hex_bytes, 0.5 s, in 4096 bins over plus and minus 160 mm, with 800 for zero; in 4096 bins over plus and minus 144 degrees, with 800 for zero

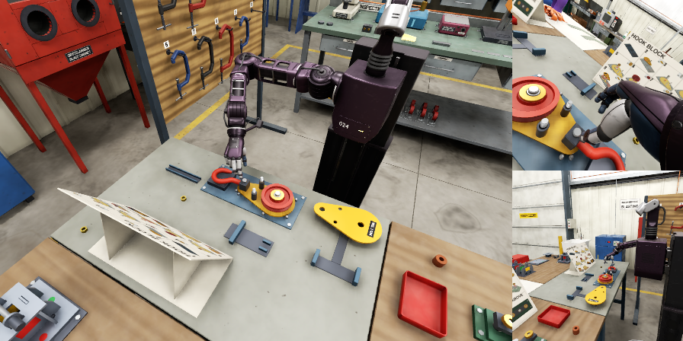R -37 662 664, 18 97 -15, -25 -11 -96, 48, tips 13 5 105, 18 76 107, 5 56 99, -8 33 56, -18 33 50. Base. Camera 787, 1 71 71, 100 -2 0

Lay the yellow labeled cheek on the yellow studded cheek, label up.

8008008008008008003F67FF7947E67DB85C7DD80578A6A4800800800800800800800800800
